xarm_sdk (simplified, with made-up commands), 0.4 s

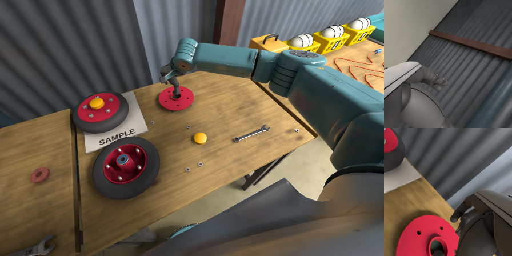R 642 -170 98, 3 1 -100, 99 14 3, 36, tips 15 12 111, 15 82 112, 7 44 74. L 434 438 631, 100 -9 2, -8 -96 -26, 96, tips 15 12 123, 21 -106 124, 4 -106 125. Base. Head -25 54. Camera 134 -31 534, 53 -25 -81, -42 -91 0
right.set_servo_cartesian([642.1, -170.4, 97.9, 178.2, -0.5, 98.1])
right.set_gripper_position(315)
right.move_thumb(15.4, 12.2, 111.0)
right.move_index(15.0, 81.6, 112.0)
right.move_middle(6.6, 43.9, 74.0)
left.set_servo_cartesian([434.0, 438.2, 631.0, -84.9, -75.0, -99.9])
left.set_gripper_position(850)
left.move_thumb(15.1, 11.9, 123.1)
left.move_index(21.2, -105.6, 124.3)
left.move_middle(4.1, -106.2, 125.3)
base.move(0.0, 0.0, 0.0)
head.move(-25.1, 53.9)

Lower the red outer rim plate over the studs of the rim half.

right.set_servo_cartesian([665.6, -197.2, 54.6, 180.0, 0.2, 95.4])
right.set_gripper_position(316)
right.move_thumb(15.3, 12.1, 111.0)
right.move_index(15.0, 81.7, 112.0)
right.move_middle(6.6, 43.9, 74.1)
left.set_servo_cartesian([434.0, 438.2, 631.0, -84.8, -75.0, -100.0])
base.move(0.0, -0.2, 0.0)
